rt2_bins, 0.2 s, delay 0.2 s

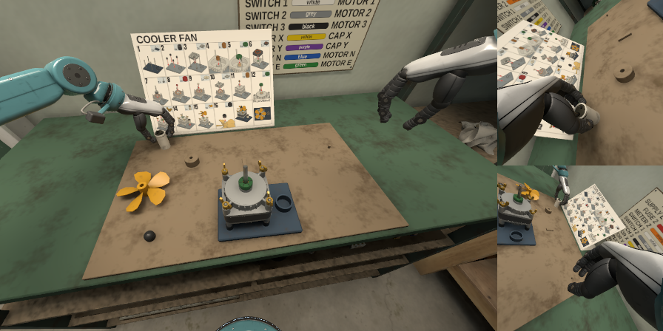R 499 -288 202, 0 0 -100, 71 71 0, 24, tips 15 28 125, 23 66 126, 6 67 126. L 632 265 55, 1 -1 -100, -64 77 -1, 32, tips 15 -24 125, 24 -71 125, 7 -70 125. Base. Head 0 48. Camera 199 0 400, 67 0 -74, 0 -100 0

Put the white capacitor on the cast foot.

0 128 128 128 128 128 128 192 128 128 128 128 128 128 128 128 128 128 128 128 128 128 128 225 128 129 128 128 130 127 128 126 127 128 128 128 128 128
